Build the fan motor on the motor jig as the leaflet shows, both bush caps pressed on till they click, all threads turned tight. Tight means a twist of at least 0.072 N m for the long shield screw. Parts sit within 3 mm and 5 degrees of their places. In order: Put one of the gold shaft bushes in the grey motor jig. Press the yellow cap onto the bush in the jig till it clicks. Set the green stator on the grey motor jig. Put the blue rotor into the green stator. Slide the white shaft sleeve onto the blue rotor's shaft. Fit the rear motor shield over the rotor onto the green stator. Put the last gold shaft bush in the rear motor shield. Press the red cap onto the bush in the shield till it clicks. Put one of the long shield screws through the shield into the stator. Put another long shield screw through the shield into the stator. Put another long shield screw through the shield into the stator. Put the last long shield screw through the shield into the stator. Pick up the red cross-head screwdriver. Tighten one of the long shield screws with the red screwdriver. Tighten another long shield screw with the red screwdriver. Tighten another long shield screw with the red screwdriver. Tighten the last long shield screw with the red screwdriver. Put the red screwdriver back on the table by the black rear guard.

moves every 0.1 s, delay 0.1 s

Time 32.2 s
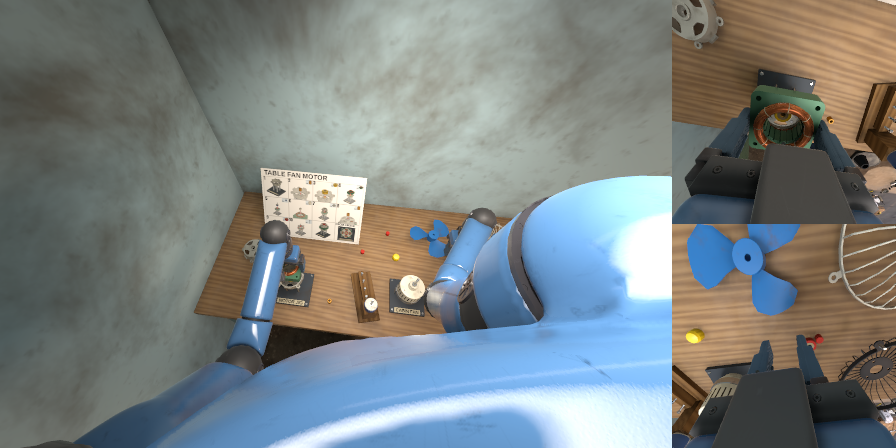C558 R612716352500600500600500492036e565648288 L459702331500600500599500488088e449649253

L500499495
L500500495
L500500495
L500500495500501500500
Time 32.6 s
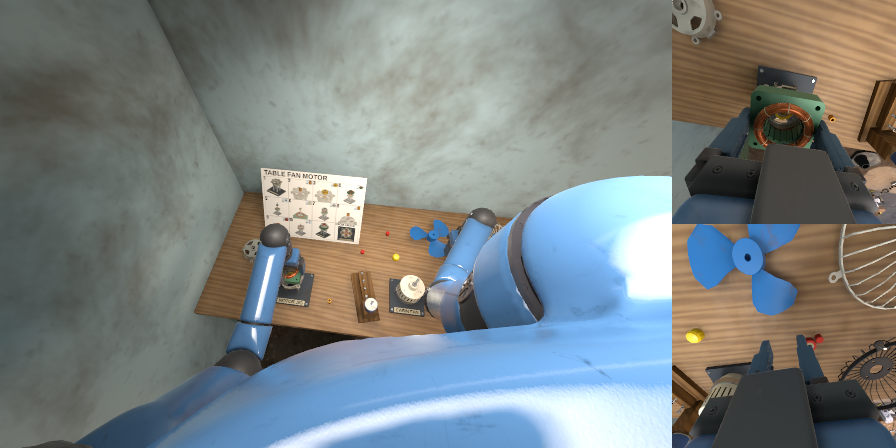C558 R612716352500600500600500492036e565648288 L459703330500600500599500488088e449650251

L500500496
L500500497
L500501498
L500502499
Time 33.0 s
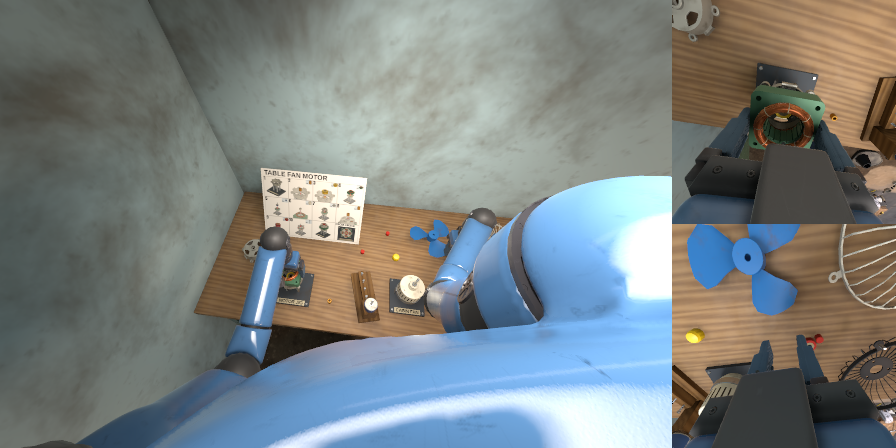C558 R612716352500600500600500492036e565648288 L459704328500600500599500487088e448651249

L500502500
L500502500
L500502499
L500502499
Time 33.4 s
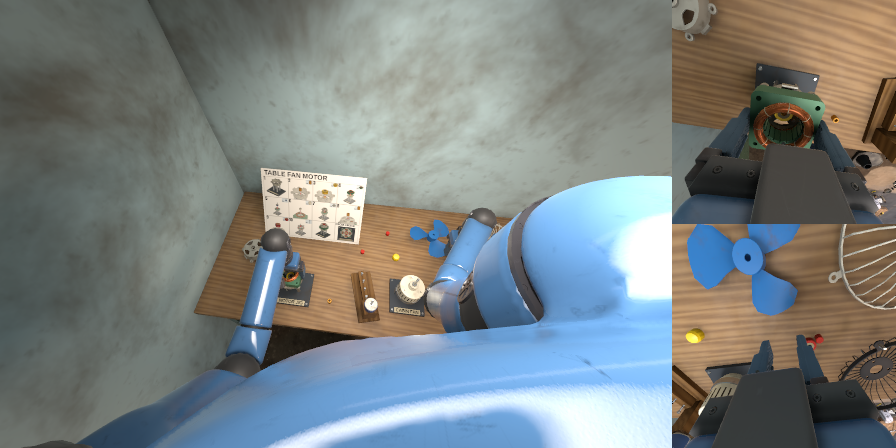C558 R612716352500600500600500492036e565648288 L459707328500600500599500487088e448651249

L500502499
L500502499
L501502499
L501502499
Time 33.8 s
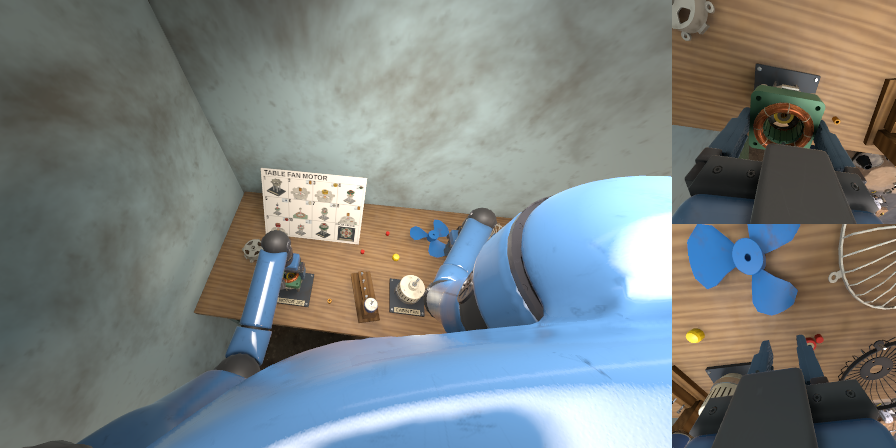C558 R612716352500600500600500492036e565648288 L459708328500600500599500487088e448651249

L500497500
hold
hold
hold
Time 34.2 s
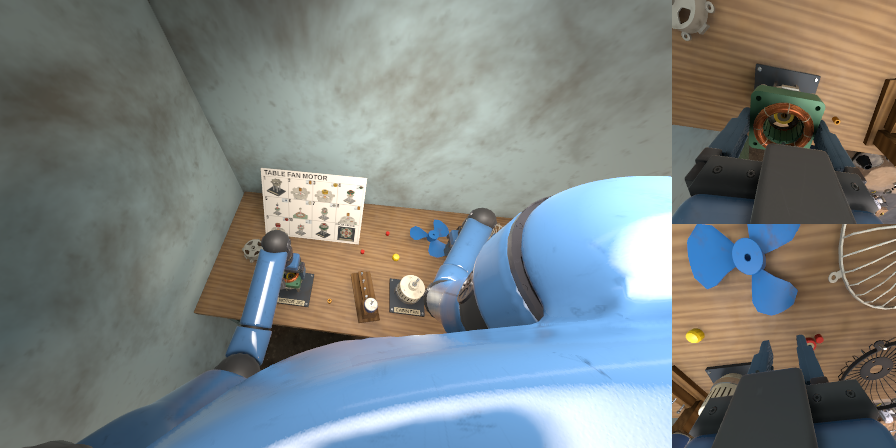C558 R612716352500600500600500492036e565648288 L459708328500600500599500487088e448651249

hold
hold
L500500499500500500510
hold
hold
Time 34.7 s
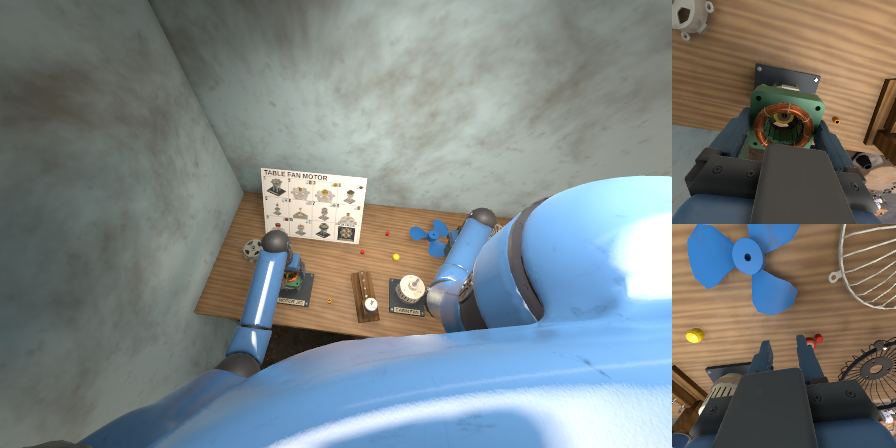C558 R612716352500600500600500492036e565648288 L459708328500600500599500487088e448651249

hold
hold
hold
L500499500
L500493500
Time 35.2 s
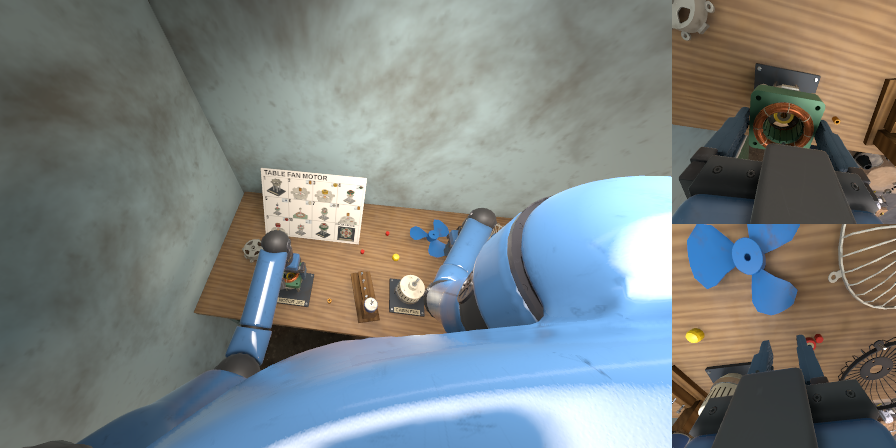C558 R612716352500600500600500492036e565648288 L459708328500600500599500487094e448651249

L500485500
L500473499
L500462499500500500460
L500464500500500500460
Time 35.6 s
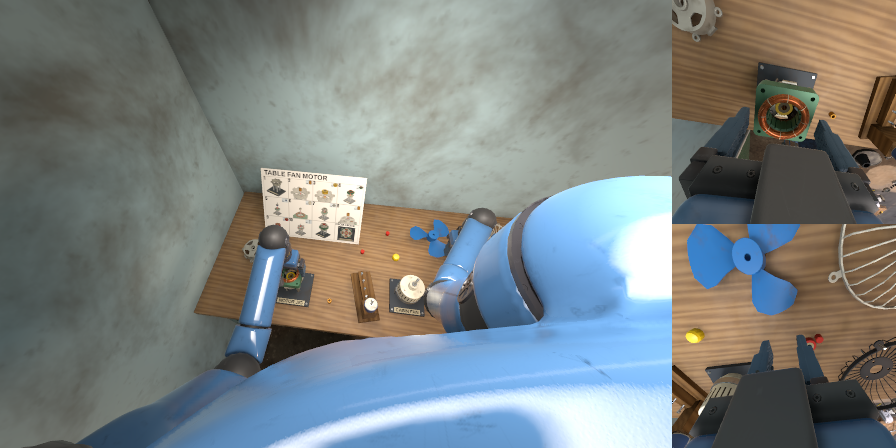C558 R612716352500600500600500492036e565648288 L459699328500600500599500487094e448651249

L500474500500500500460
L500486500499500500460
L500495500499500500460
L500499500500500500472
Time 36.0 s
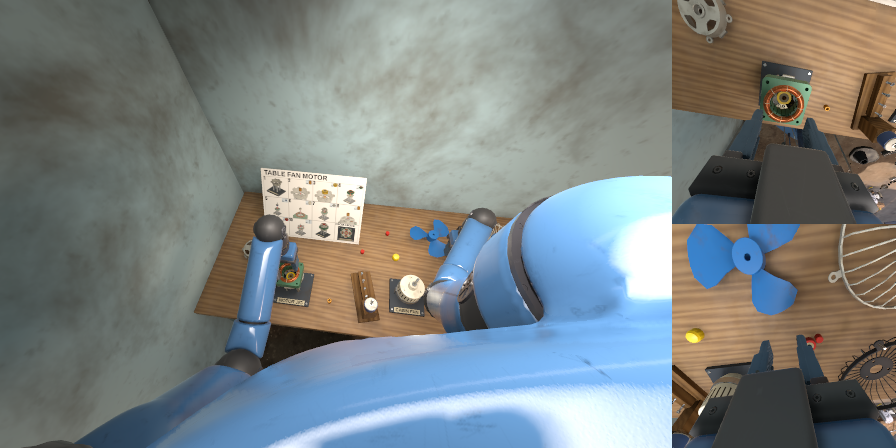C558 R612716352500600500600500492036e565648288 L459689328500600500599500487054e448650251

hold
hold
hold
hold
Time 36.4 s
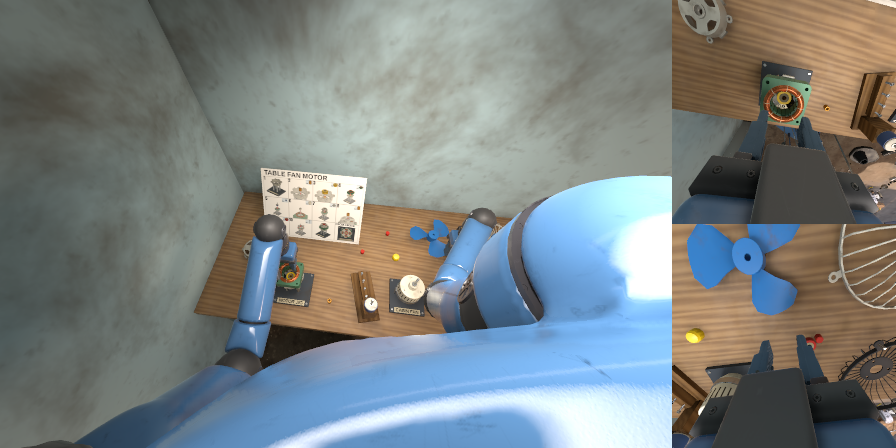C558 R612716352500600500600500492036e565648288 L459689328500600500599500487037e448650251

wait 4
L500500500
hold
hold
hold
B498498500
B495494500
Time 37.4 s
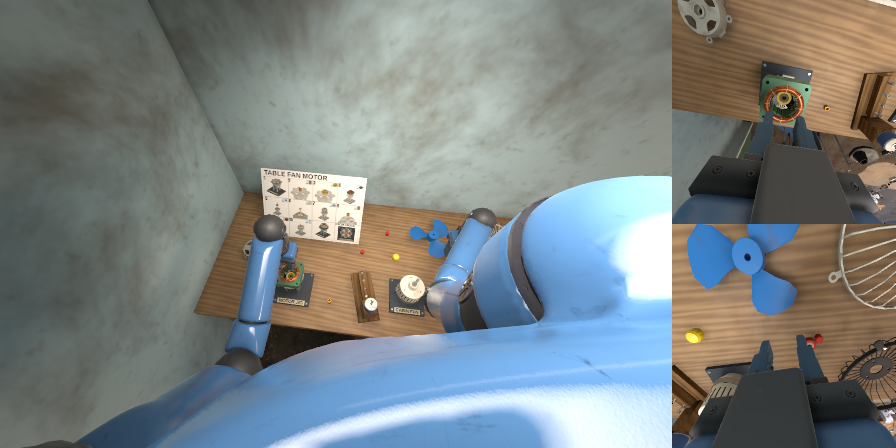C558 R612716352500600500600500492036e565648288 L459690328500600500599500487030e448650251

B490490500
L502499499 B485485500
B481481500
B478477499
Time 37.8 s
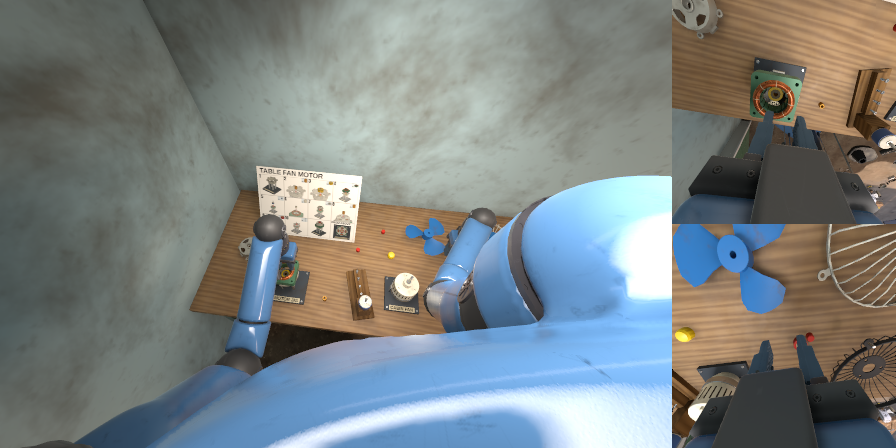C558 R613716352501600499600499492036e565648288 L459690328500600500599500487030e448650251

B475474499
B472471500
B470469500
B469468499
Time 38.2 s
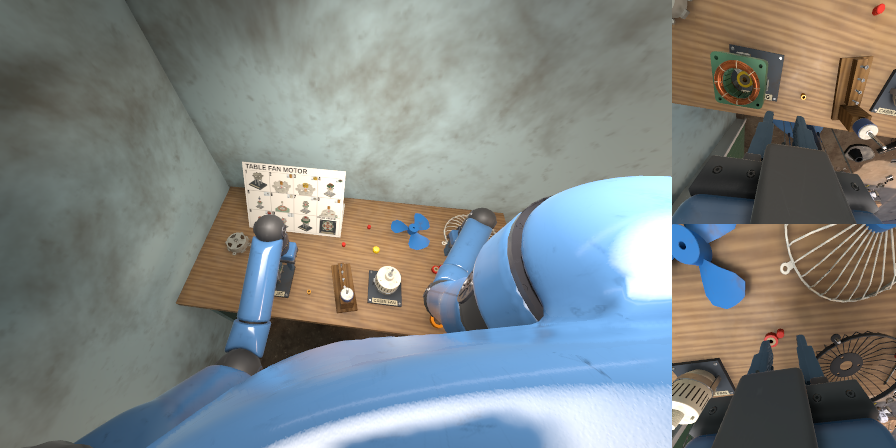C558 R612716352500600500600500492036e563648289 L459690328500600500599500487030e446650252

B469467499
B468467500
B469468500
B470469499
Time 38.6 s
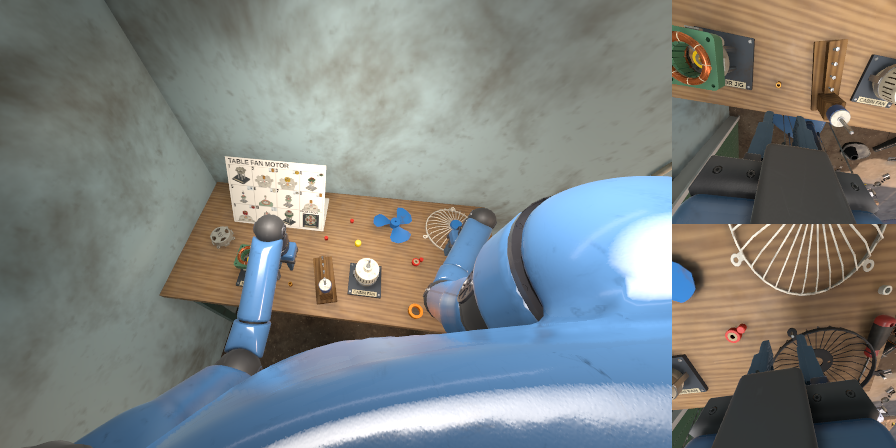C558 R612716352500600500600500492036e565648288 L459690328500600500599500487030e448650251

B472471499
B474473500
B477476500
B480479500
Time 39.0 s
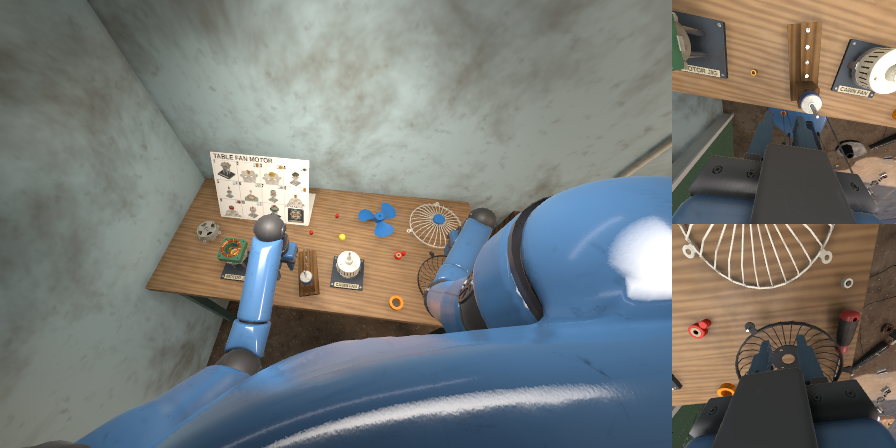C558 R612716352500600500600500492036e565648289 L459690328500600500599500487030e448650252

B484483499
B488488499
B493493500
B497497501
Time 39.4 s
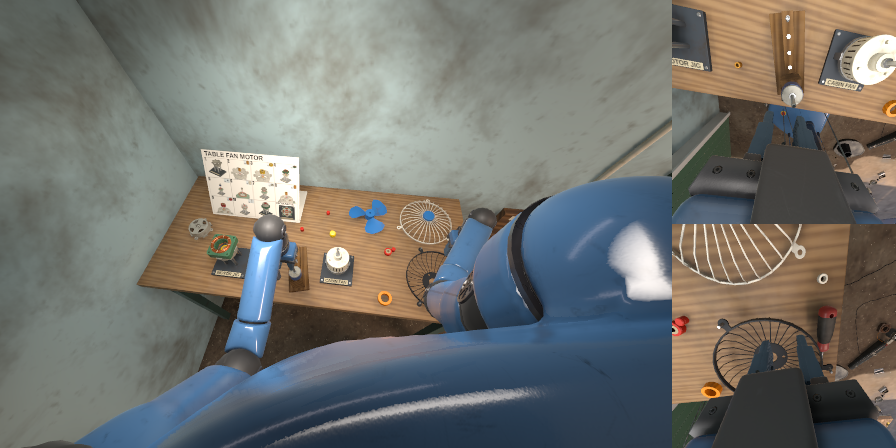C558 R612716352500600500600500492036e564648289 L458689328500600500599500487030e447650252

hold
hold
hold
hold
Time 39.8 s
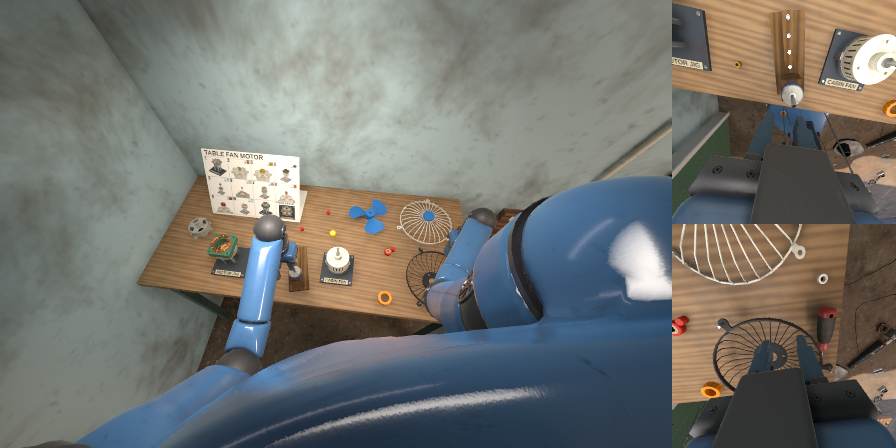C558 R613716352500600500600500492036e566648288 L459690328500600500599500487030e449650251

hold
hold
hold
hold
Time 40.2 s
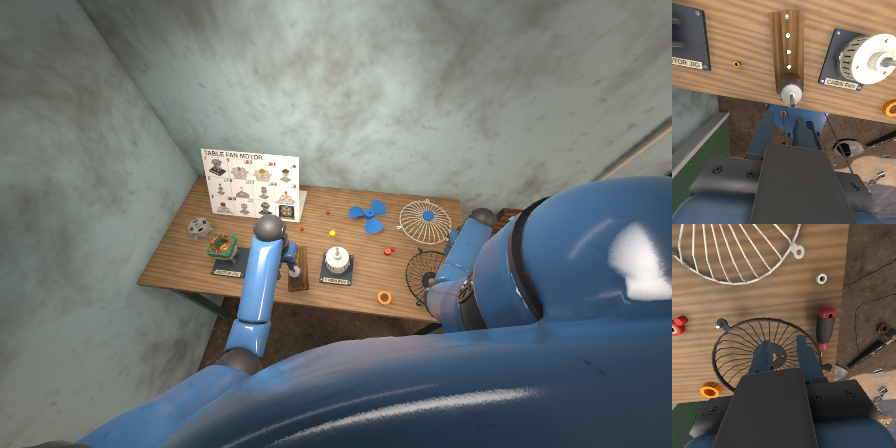C558 R612716352500600500600500492036e565648289 L459690328500600500599500487030e448650252

hold
L503503503500501500500
L506506506
L507507506500501500500
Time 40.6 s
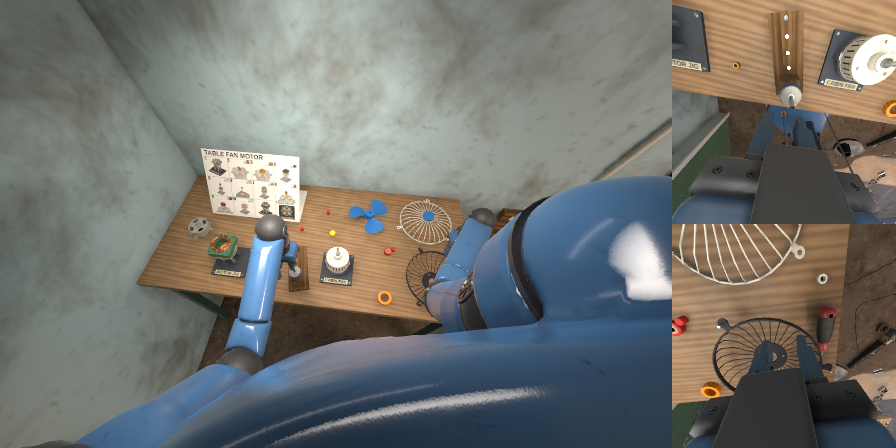C558 R612716352500600500600500492036e565648288 L460691329500600500599500486030e449650252

L506506505500501500500
L503504504500501500500
L501502502
hold
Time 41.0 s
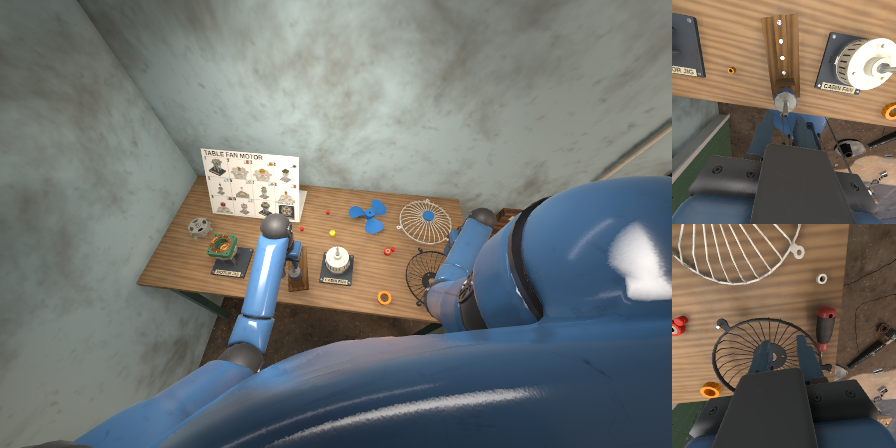C558 R612716352500600500600500492036e565648288 L462693331500600500599500485030e449649254

L501500500
hold
hold
hold
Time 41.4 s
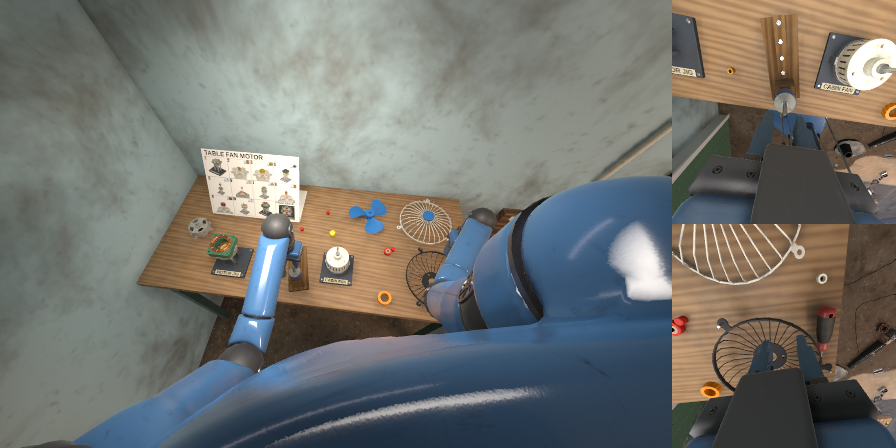C558 R612716352500600500600500492036e565648288 L462693332500600500599500485030e450649254

L500504500
L501509499500501500500
L501514499
L501519499
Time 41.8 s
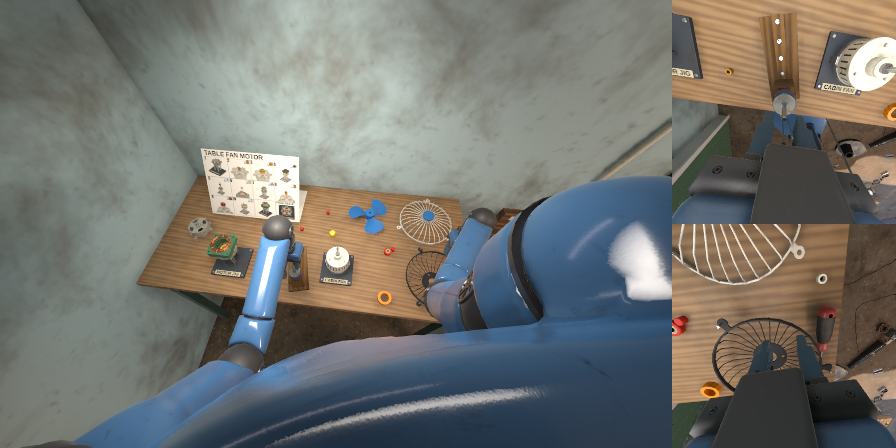C558 R612716352500600500600500492036e565648288 L462696331500600500599500484030e450649254

L501520499
L501519500500500500470
L500515500
L500509500
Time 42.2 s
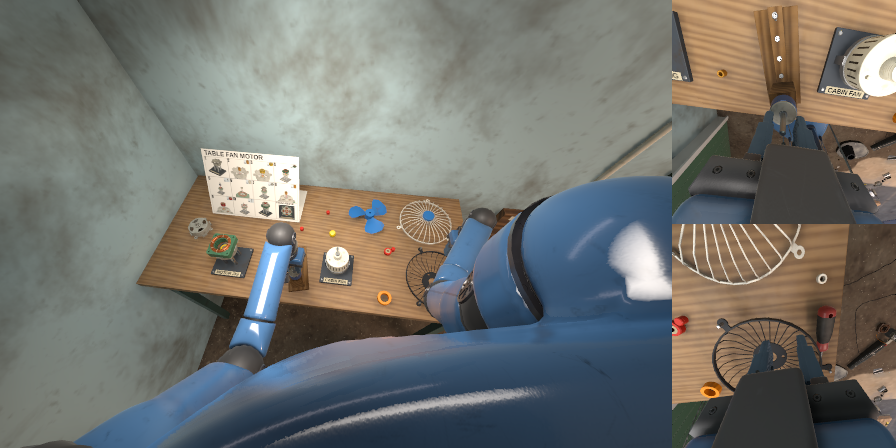C558 R612716352500600500600500492036e565648288 L463705331500600500599500484030e450650253

L500504500
hold
hold
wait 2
L500493500
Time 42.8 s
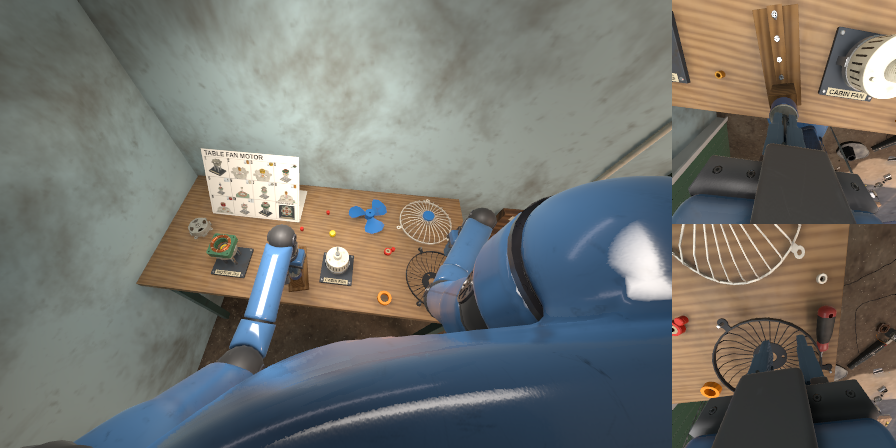C558 R612716352500600500600500492036e565648288 L463706331500600500599500484008e450650253

L500484500
L500470500
L500459500501500500500
L500453500502500500500
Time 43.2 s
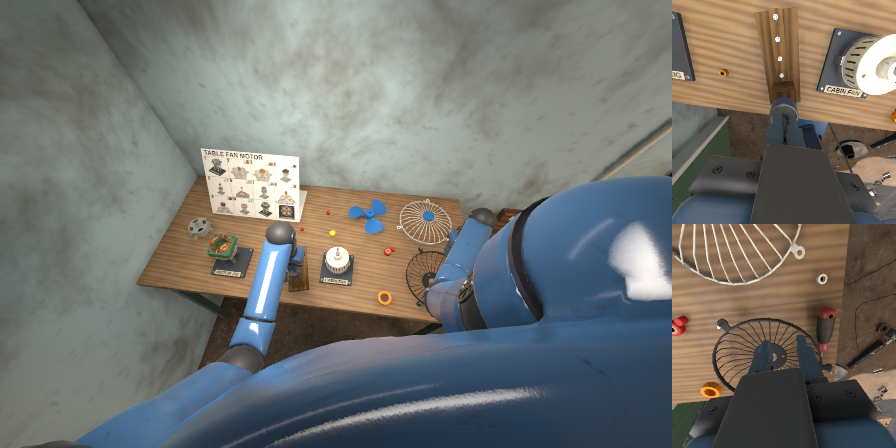C558 R612716352500600500600500492036e565648288 L463702331500600499599500484008e450649253

L499452501503500499500
L494456504508499499500
L487461508512497499500
L472472512509494499500
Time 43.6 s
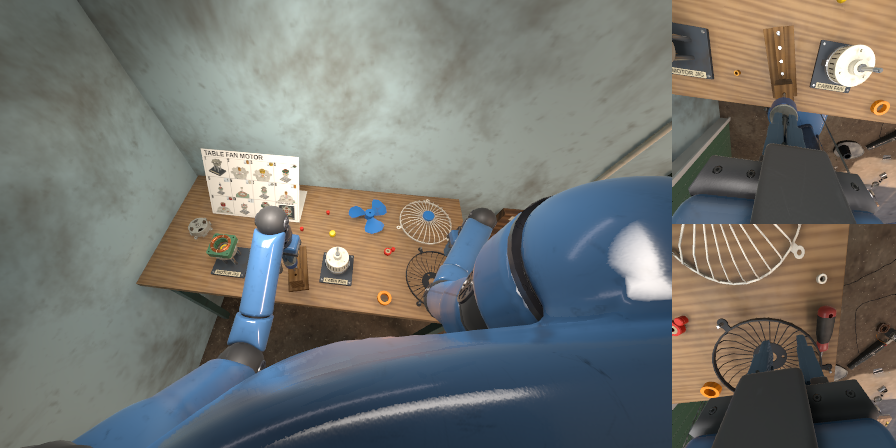C558 R612716352500600500600500492036e565648288 L461680332501600507599500484008e449649254

L458483516505491499500
L449490518501489500500
L445492520499488501500
L443493520498487501500
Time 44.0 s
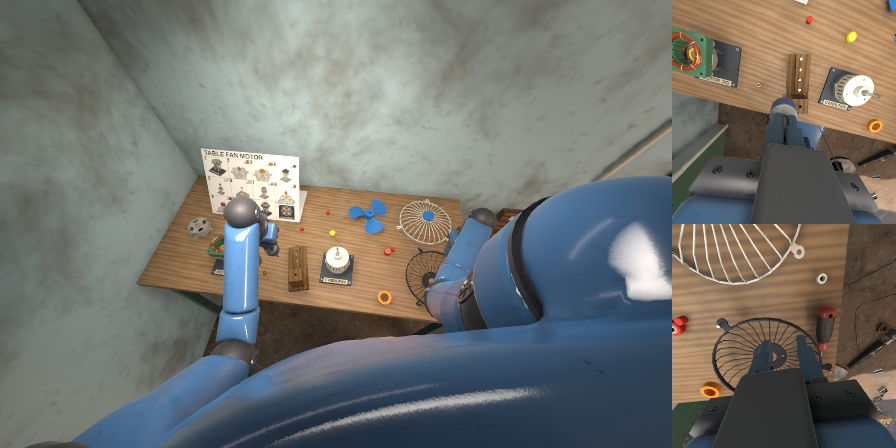C558 R612716352500600500600500492036e565648289 L445671339501599515600500497008e445648258

L444494519497487500500
L444493518495488499500
L444493518494488499500
L445494517493487499500
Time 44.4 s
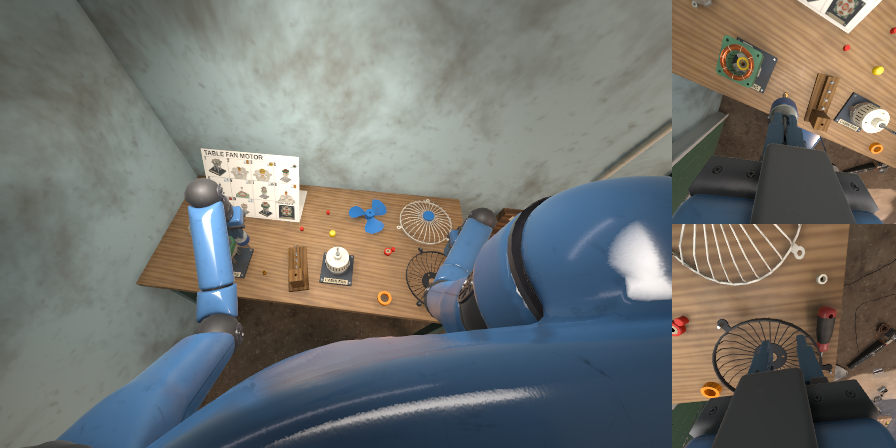C558 R612716352500600500600500492036e565648288 L423670346499599511599500514008e435642270

L447496517494488498500
L456503515497490499500
L467511511499493500500
L483519506500496500500
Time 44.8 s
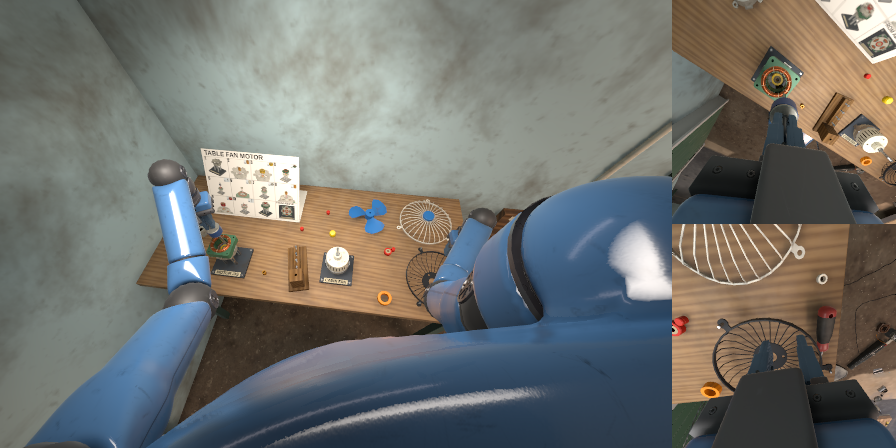C558 R612716352500600500600500492036e565648288 L399668354500600501595499532008e424630282

L495523502
L500519500
L502511500
L502504500
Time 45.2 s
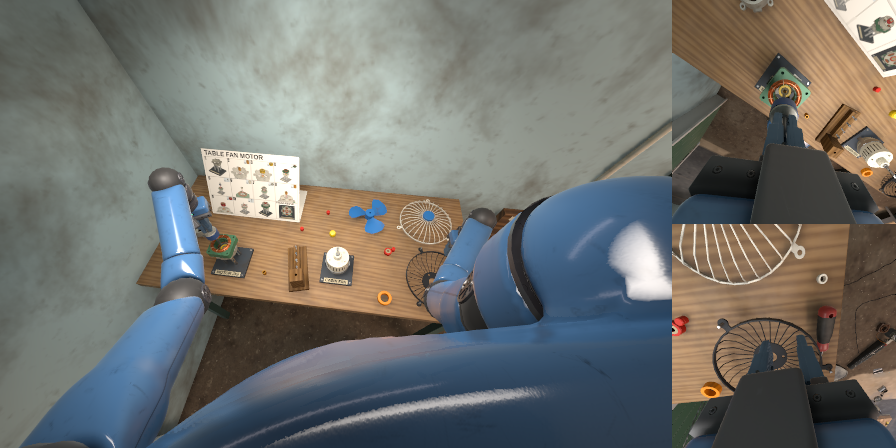C558 R612716352500600500600500492036e565648288 L391678357500600500593499537008e421629283

L501502500
hold
L500499499
hold
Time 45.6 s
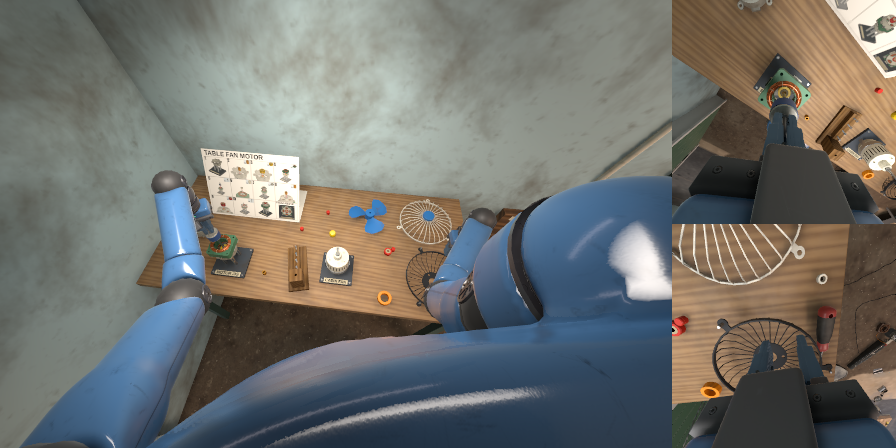C558 R612716352500600500600500492036e565648288 L392680357500600500593499537008e421629283

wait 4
L501498499
hold
hold
hold
L501499500500500501500
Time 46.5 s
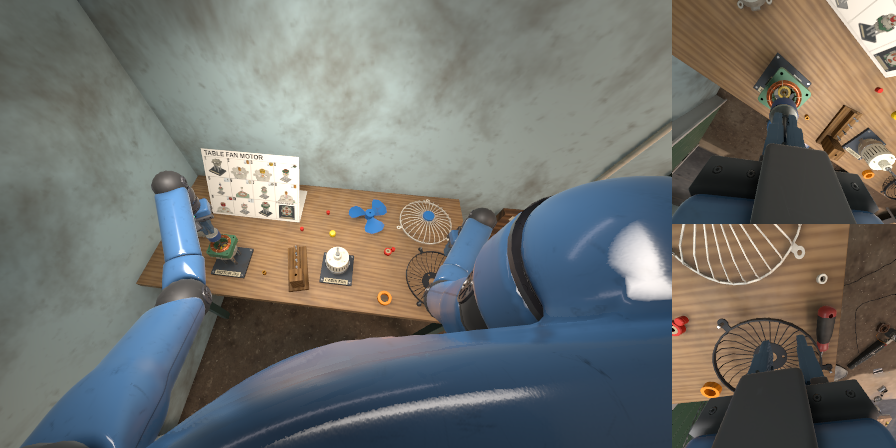C558 R612716352500600500600500492036e565648288 L392680357500600500593499537008e422629283

L501501500
L501503500
L501503499500499500500
L500503499
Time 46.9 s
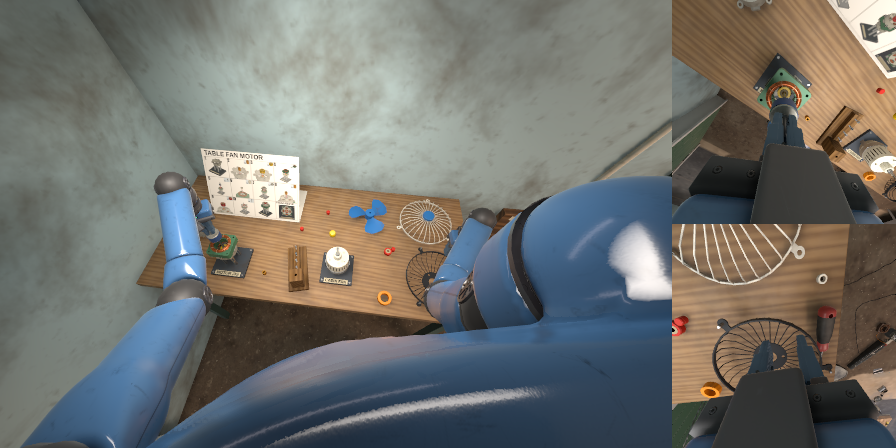C558 R612716352500600500600500492036e565648288 L392682357500600500593500537008e422629282

L500504500
L500503500
L500503499
L500504499
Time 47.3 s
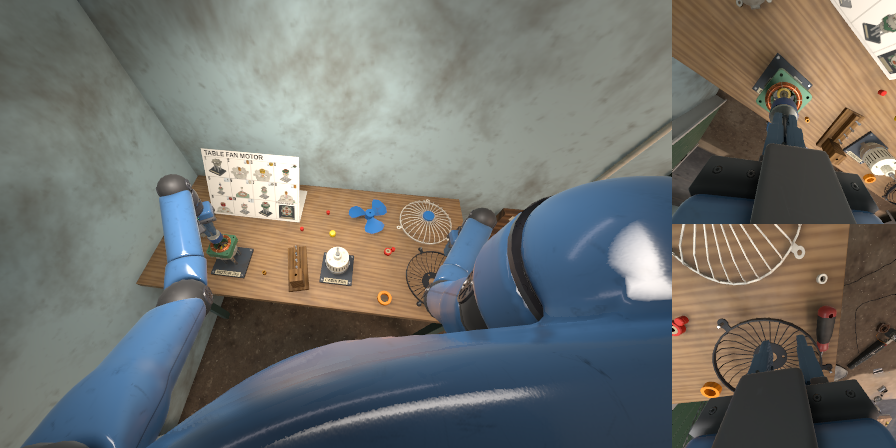C558 R612716352500600500600500492036e565648288 L392684357500600500593500538008e422630282

L500504500
L500503500
L501503499
L501502499
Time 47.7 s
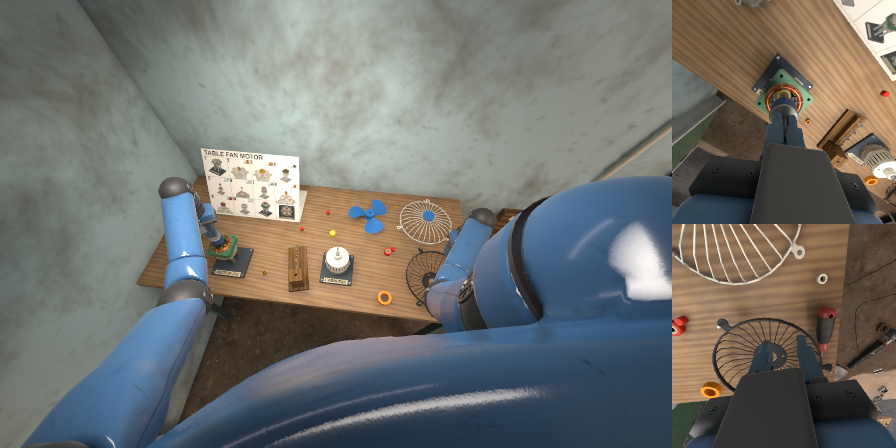C558 R612716352500600500600500492036e565648288 L392687357500600500593500538008e422630282

hold
hold
L500502500
L500508500
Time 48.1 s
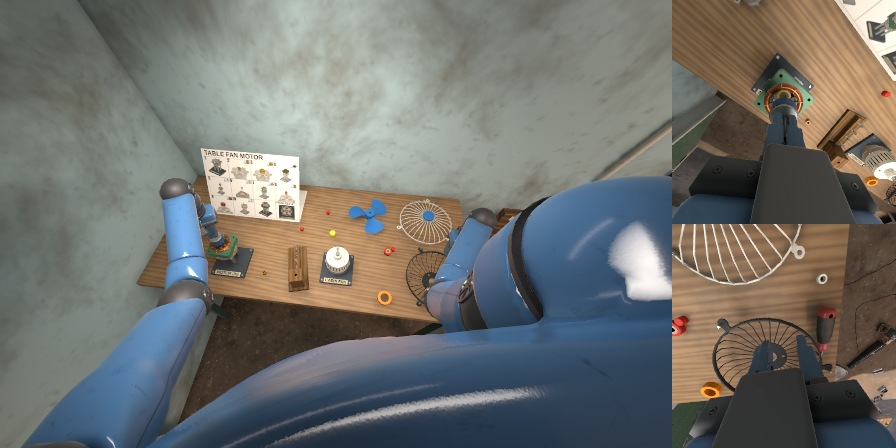C558 R612716352500600500600500492036e565648288 L392687357500600500593500538008e422630282

L500513499
L500516499
L500518499
L500517500
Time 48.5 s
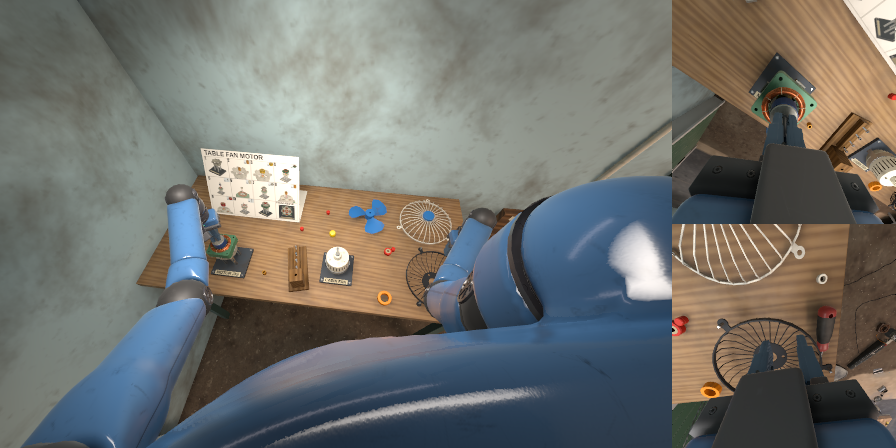C558 R612716352500600500600500492036e565648288 L392695357500600500593500538008e422630282

L500514500500501500500
L500510499
L500507499
L500503499
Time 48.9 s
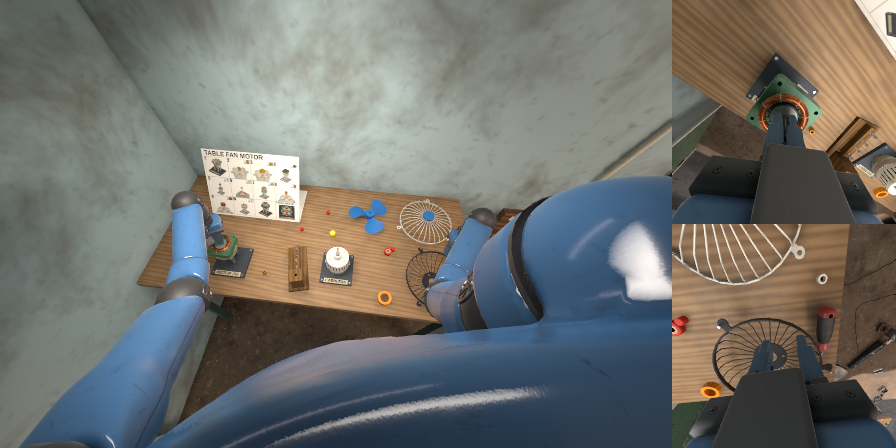C558 R612716352500600500600500492036e565648288 L392701357500600500593500537008e422629283

L500500500
hold
hold
L500501500500500500522
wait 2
